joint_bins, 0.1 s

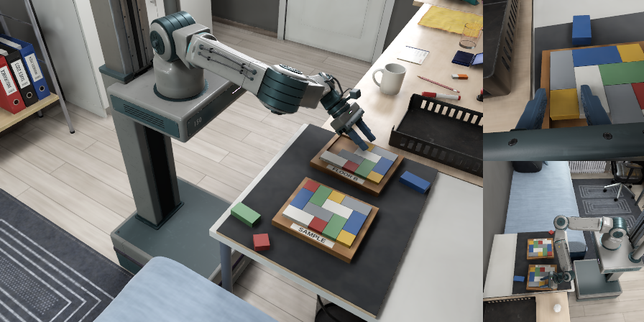R joints 15 88 61 114 -153 86 -59, 590 233 58, 81 -6 -58, -7 -100 -1, 43. Torso joints 558. Base. Camera 797 -791 852, -41 62 -67, 84 55 0

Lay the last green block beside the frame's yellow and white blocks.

129 126 132 131 131 131 126 119 127 128 128 128
